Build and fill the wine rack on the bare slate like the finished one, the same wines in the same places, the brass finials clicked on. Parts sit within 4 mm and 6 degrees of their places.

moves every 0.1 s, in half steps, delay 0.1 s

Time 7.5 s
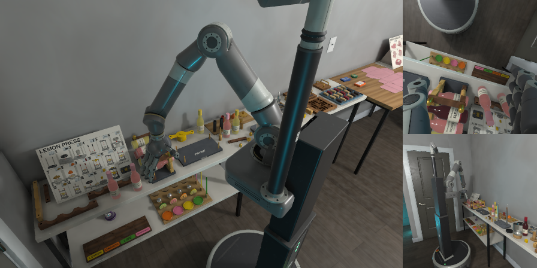C538 R453714466500600500430500429152t500408676i530590678m500590678r470590678e513566462

hold
R498498512498504499500
R496496530493512496500
R495496553487520494500
R492496569485526493500
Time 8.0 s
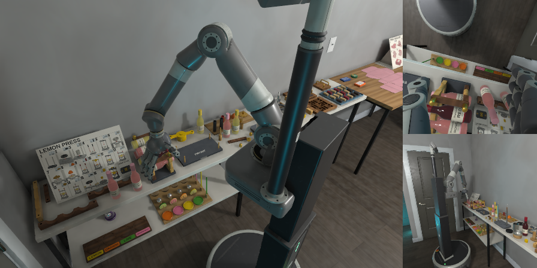C538 R453713470502600497425499434152t500408676i530590678m500590678r470590678e513567465

R492494577483528494500
R494494578481530494500
R493494580481530494500
R493494580480530496500
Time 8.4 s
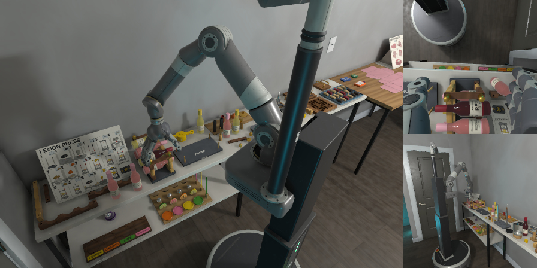C538 R451712486505598482412496452152t500408676i530590678m500590678r470590678e514572478

R494494578482530498500
R494494578482530498500
R494494578481530500500
R494496578481530500500
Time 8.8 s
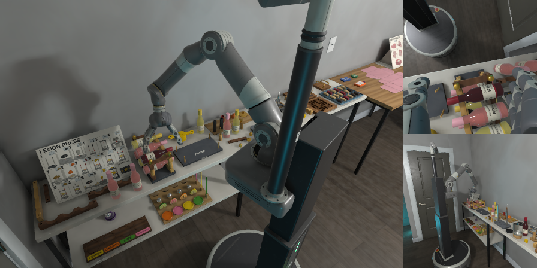C538 R450710504501595468404492474152t500408676i530590678m500590678r470590678e516580491

R494496576481530500500
R494494576482530503500
R494494576482532505500
R495494574482532505500
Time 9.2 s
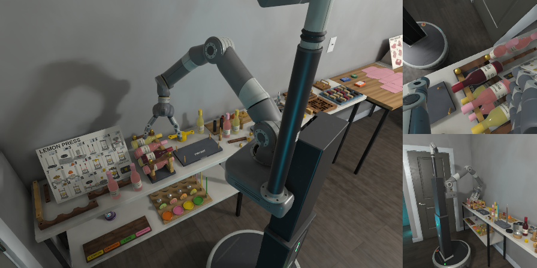C538 R448709520491589455401489499152t500408676i530590678m500590678r470590678e519589502

R495496574482530505500
R495496574483530507500
R495496572483532507500
R495494572483532507500
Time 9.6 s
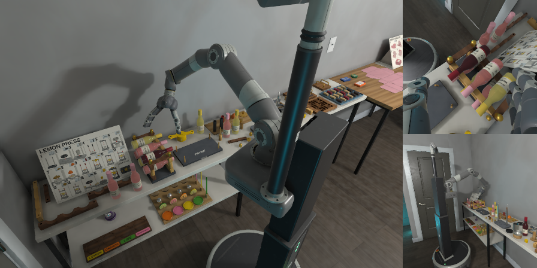C538 R447708537476581447404487524152t500408676i530590678m500590678r470590678e524600512

R495494572484530510500
R495496572486530510500
R497496566486530510500
R498496558489526509500
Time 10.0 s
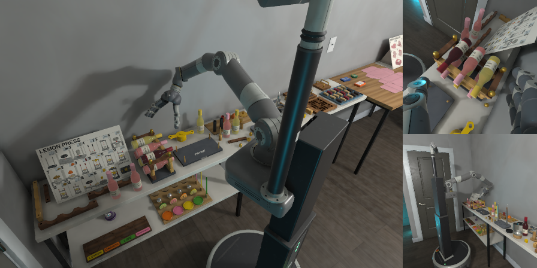C538 R445706553458573446413486547152t500408676i530590678m500590678r470590678e528611520

R496496545491520508500
R496498530494514506500
R499500516497510503500
R500500506
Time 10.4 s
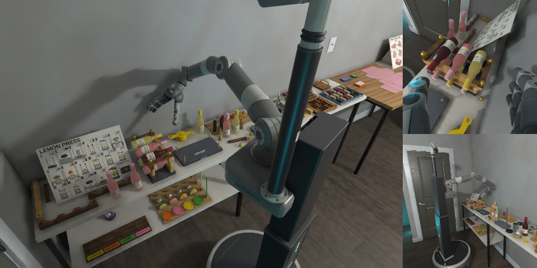C538 R444706562448567447421485560152t500408676i530590678m500590678r470590678e532618524

hold
hold
hold
R500506500e498508499
R500518500e498520499
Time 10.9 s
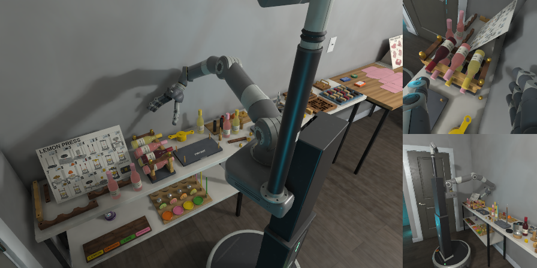C538 R444706562447567448422485561152t500408676i530590678m500590678r470590678e532618524

R500532500e500532500
R500542500e500542500
R502552501e499550502
R500554500e499552502
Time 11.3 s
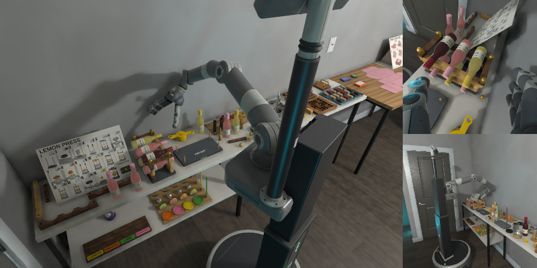C538 R444714562447567448422485560152t500408676i530590678m500590678r470590678e532628524

R500548500e500546500
R500544500e500544500
R501542498e500544500
R500544500e500544500
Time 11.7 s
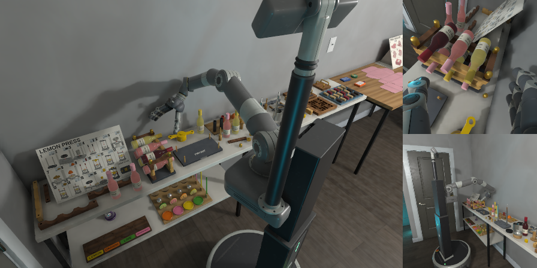C538 R444725562447567448422485560152t500408676i530590678m500590678r470590678e532638524

R500542500e500544500
R500542500e500544500
R500542500e500544500
R500546500e500546500
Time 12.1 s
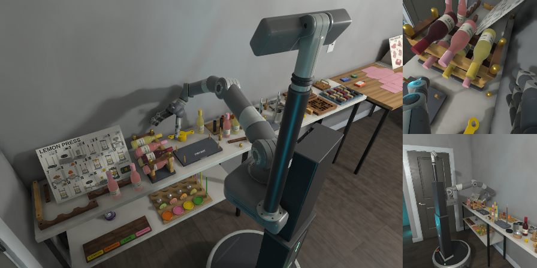C538 R444733562447567448422485560152t500408676i530590678m500590678r470590678e532646524

R500544500e500544500
R500540500e500542500
R501530498e501536498
R501518498e500522500
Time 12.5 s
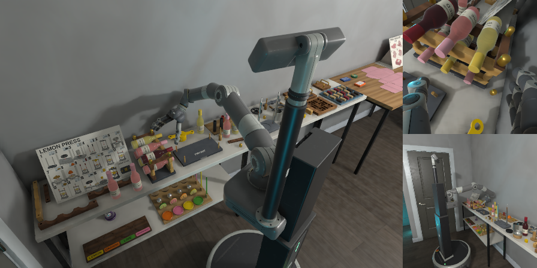C538 R444744562447567448422485560152t500408676i530590678m500590678r470590678e532657524

R500506500
hold
hold
hold
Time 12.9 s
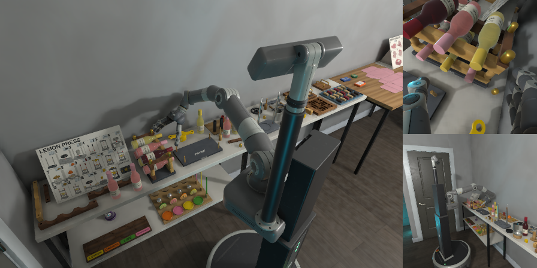C538 R444745562447567448422485561152t500408676i530590678m500590678r470590678e532658524

hold
R485514495
R471528491
R466538487
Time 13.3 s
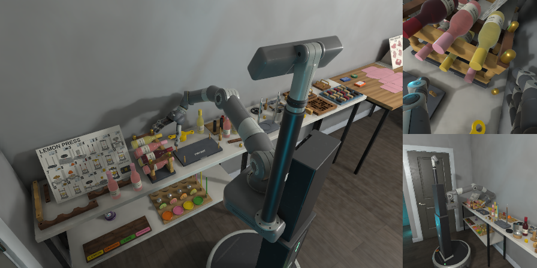C538 R443746562447567448422485561152t500408676i530590678m500590678r470590678e531659524

R468538488
R474538489499500502500
R482540490
R484536491500500500500
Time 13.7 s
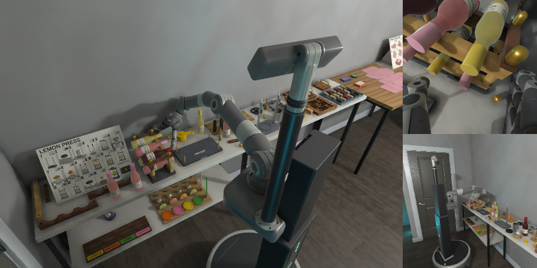C538 R436756559447566447422485560152t500408676i530590678m500590678r470590678e526669523

R482530490
R482524492
R484518493
R484514493
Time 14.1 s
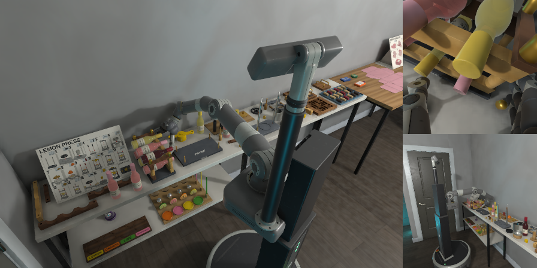C538 R433762557447567447422485560152t500408676i530590678m500590678r470590678e524673523

R485512493
R497506497497500501500
R508500501496502501500
R512496502494502500500
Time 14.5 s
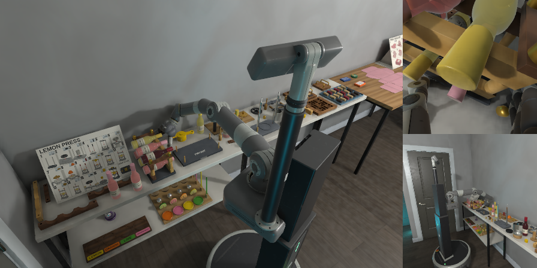C538 R430764556447566447422486560152t500408676i530590678m500590678r470590678e523676523

R511496499493502502500
R509498499493502502500
R510498501493502502500
R510498501493502502500
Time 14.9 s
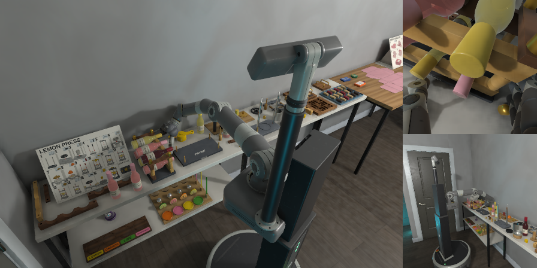C538 R433763556445562444423488562152t500408676i530590678m500590678r470591678e524677524

R509498499493502502500
R509498499494500500500
R508498501496500501500
hold
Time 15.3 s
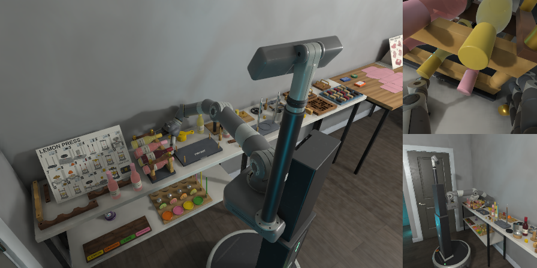C538 R434763556444560442423490564152t500408676i530590678m500590678r470591678e526678524

hold
R501500498498500499500
hold
hold
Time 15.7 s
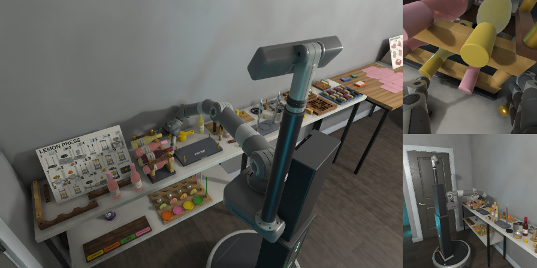C538 R435762556444559442424491564152t500408676i530590678m500590678r470591678e526678524

R500500500
hold
hold
hold
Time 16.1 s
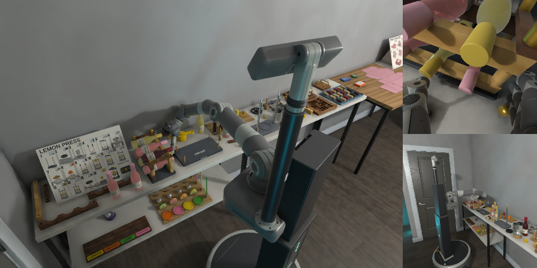C538 R435763556444559441424491564152t500408676i530590678m500590678r470591678e526679524

hold
R504496499500502494500
R508492501502504488500
R509488499501506485500
R509488499499508485500
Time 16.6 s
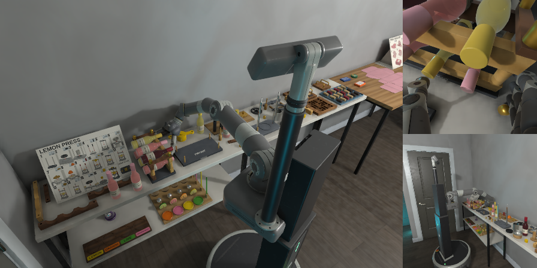C538 R436761556446562443425495565152t500408676i530590678m500590678r470591678e526675524

R511488499497506484500
R511488497494506485500
R509490497492506487500
R508490496491508489500
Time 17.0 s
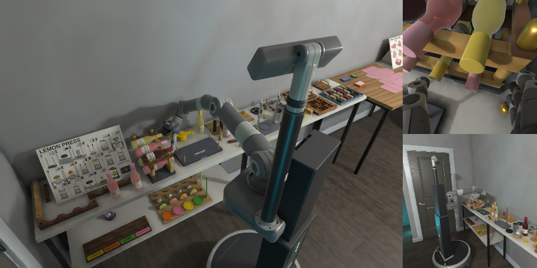C538 R438759555450566443428505569152t500408676i530590678m500590678r470591678e525670523

R506494494494510492500
R505496491497514495500
R505496491497516497500
R505498491498516499500
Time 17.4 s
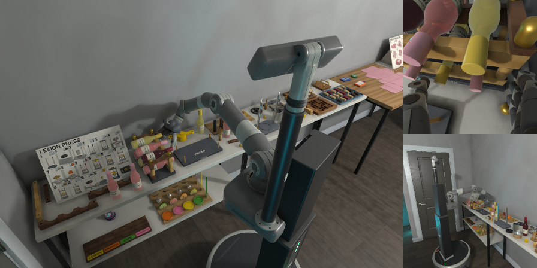C538 R440758554448566446437513576152t500408676i530590678m500590678r470591678e527662523

R503500490500516500500
R501500490500518500500
R501500490498518499500
R502500492500516500500
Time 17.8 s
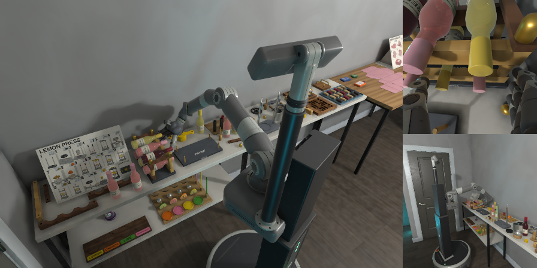C538 R440758552441566453447513584152t500408676i530590678m500590678r470591678e531654522

R502500492500516500500
R501500490499516502500
R501500492499518502500
R502498494500518500500
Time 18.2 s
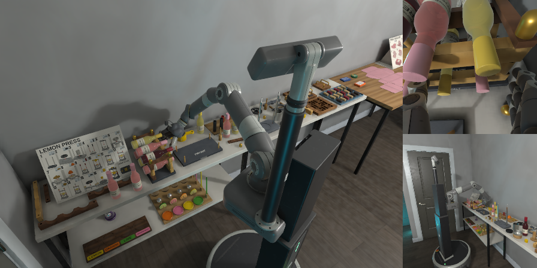C538 R440758550435565461459513590152t500408676i530590678m500590678r470591678e534648521

R501500492498516499500
R500500494498516499500
R502500494500514500500
R501500496500512500500
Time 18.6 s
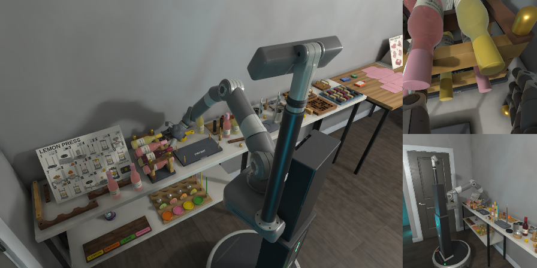C538 R440758549432565468469513594152t500408676i530590678m500590678r470591678e536644520

R501500498
R499500497500502500500
hold
R500500500
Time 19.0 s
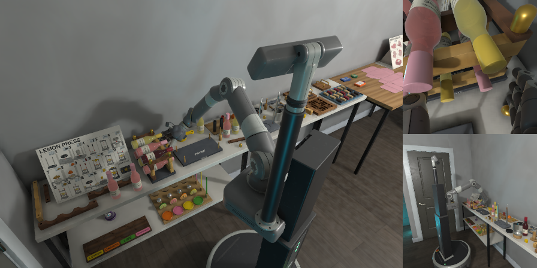C538 R440758548430565471473513595152t500408676i530590678m500590678r470591678e537642520

hold
hold
R503498505
R503496509
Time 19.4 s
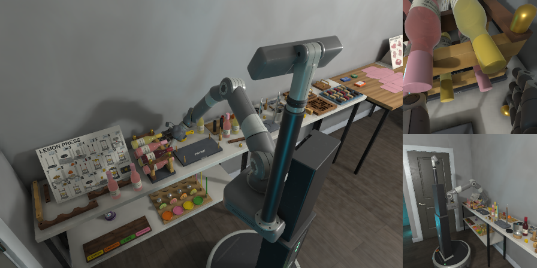C538 R440758549430565471473513595152t500408676i530590678m500590678r470591678e537642520

R505494512
R505494512t500504500i500496500m500496500r500496500
R512490508t500512500i500488500m500488500r500488500
R521484500i500489500m500489500r500488500
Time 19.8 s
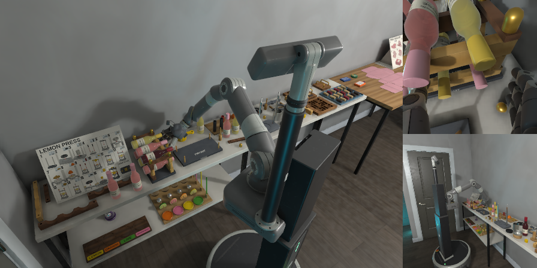C538 R442756551430565471473513595148t500413677i530584679m500584679r470585679e538642520

R526480498t500510499i500490499m500490499r500489499
R526480498t500507499i500490499m500490499r500489499
R524482497t500507500i500489500m500489500r500488500
R524482497t500506500i500488500m500488500r500487500
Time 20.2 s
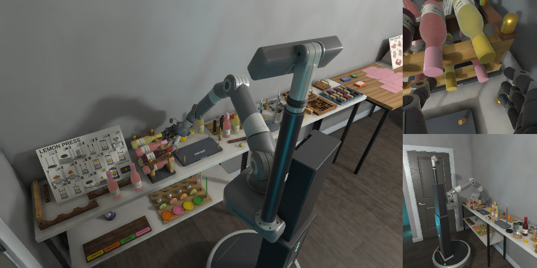C538 R448752551430565471473513595123t500424676i530570678m500570678r470569678e542637519

R525482500t500507499i500488500m500488500r500487500
R525482500t500508499i500488500m500488500r500488500
R526486504t500509500i500488500m500488500r500487500
R527490509t500509500i500488500m500488500r500487500
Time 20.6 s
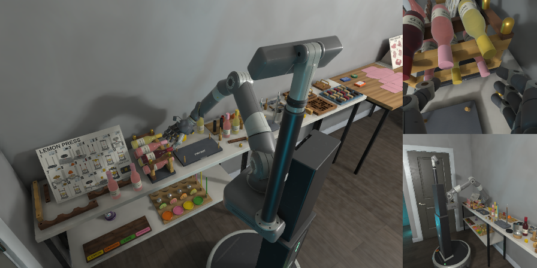C538 R452749551430565471473513595102t500431676i530557678m500557678r470555678e545634518

R523492514501496498500t500510500i500488500m500488500r500488500
R516494516502492494500t500511500i500488500m500488500r500488500
R506498513502488492500t500511500i500488500m500488500r500488500
R496500511505486491500t500511500i500488500m500488500r500488500
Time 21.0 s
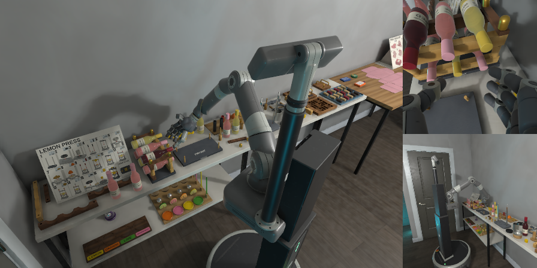C538 R457747554433568469469513594076t500442676i530542678m500542678r470540678e546632517

R492500512507486492500t500512500i500488500m500488500r500489500
R492498512507486492500t500512500i500495500m500495500r500495500
R494498511505488491500t500512500i500495500m500495500r500496500
R492500510505486491500t500512500i500496500m500496500
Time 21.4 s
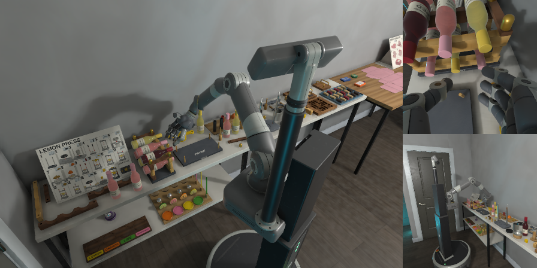C538 R456747556441573465460511591052t500456676i530531678m500531678r470529678e541634517

R492500512507486492500t500512500
R492500512508486494500t500503499r500498500
R494500511508486494500t500512496i500493498m500493498r500493498
R493500508506486494500t500502500i500499500m500499500r500500501
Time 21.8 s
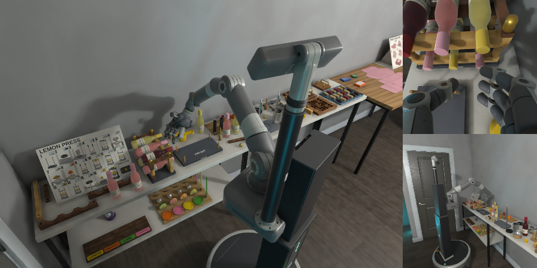C538 R454747559449578463451509587037t500466676i530527678m500527678r470526678e536637517

R492500510506486494500t500509498i500496499m500496499r500497499
R492500510508486494500t500500502i500503501m500503501r500503501
R492502510508486494500
R491502510508486494500
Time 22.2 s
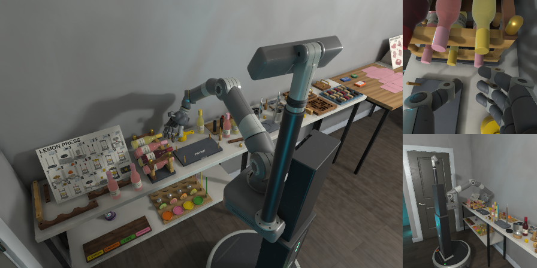C538 R453747561457582463442507581029t500472675i530525678m500525678r470525678e532640516

R491504510508486494500
R491504508510486495500
R491504508510486495500
R489504507510488495500
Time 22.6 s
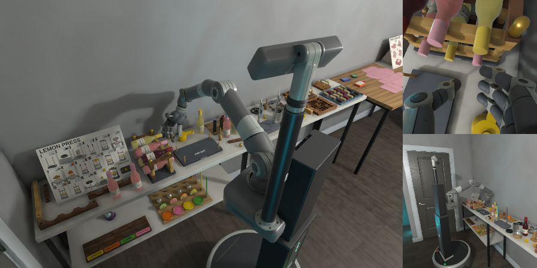C538 R451748563465587464433504574033t500470676i530526678m500526678r470526678e526644516

R489506507509486497500
R491506508509486497500
R491508510509486497500
R489508507509486497500
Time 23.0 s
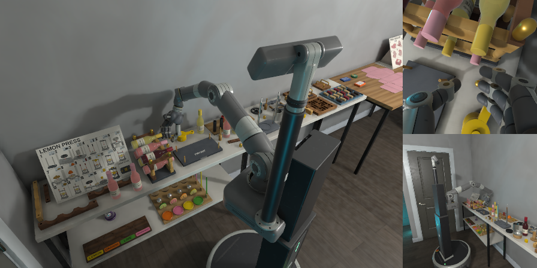C538 R449750565471590467427501568033t500470676i530526678m500526678r470526678e523647515

R489508507509486497500
R491506508509486497500
R489506507509486499500
R490506505509486499500
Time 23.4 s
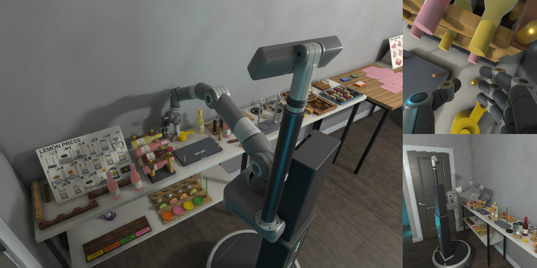C538 R447751567476592470419499559033t500470676i530526678m500526678r470526678e519650515

R491508508509486499500
R491508508511486499500
R491508508511486499500
R490506505509488499500
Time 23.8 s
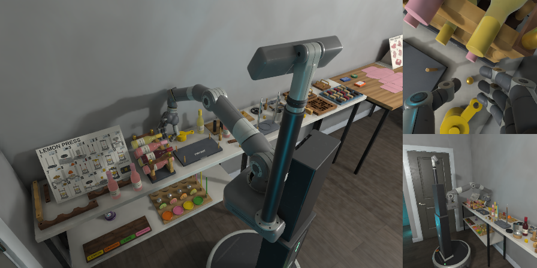C538 R445753568480595474413495550033t500470676i530526678m500526678r470526678e517653514

R492512504507490498500
R496518505506494500500
R499514502
hold
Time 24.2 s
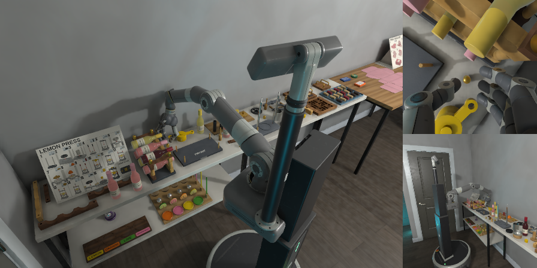C538 R444756569482596478410493544033t500470676i530526678m500526678r470526678e514655513

R500498500500498500500
hold
R500500500500500500500
R501502498
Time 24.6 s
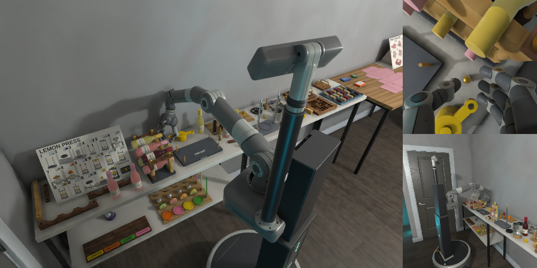C538 R444756569482596478410493543033t500470676i530526678m500526678r470526678e514655513

R503514499
R504528499
R504536499
R503534499500502500500
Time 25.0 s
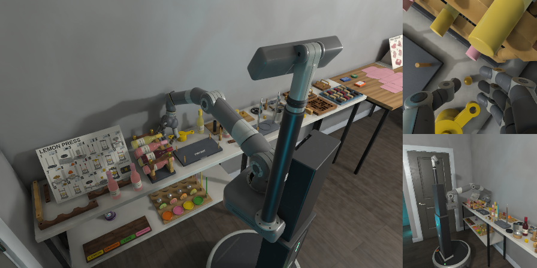C538 R444761569482596478410494543033t500470676i530526678m500526678r470526678e514656514

R500528500
R500520500
R500510500
hold
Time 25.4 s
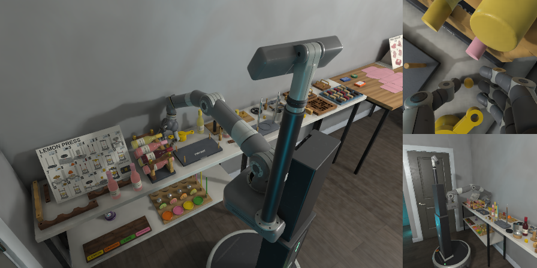C538 R444765569482596478410493544033t500470676i530526678m500526678r470526678e514659514

hold
Rt500505500i500496500m500496500r500497501
Rt500506500i500495500m500495500r500497501
Rt500506500i500495500m500495500r500496501
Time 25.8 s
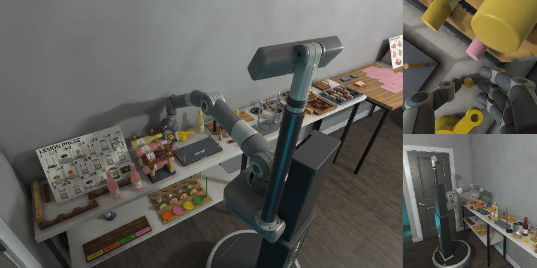C538 R444765569482596479410493544027t500474676i530524678m500524678r470525678e514659514

Rt500506500i500495500m500495500r500495500
Ri500496500m500496500r500495500
Ri500497500m500497500r500494500
hold
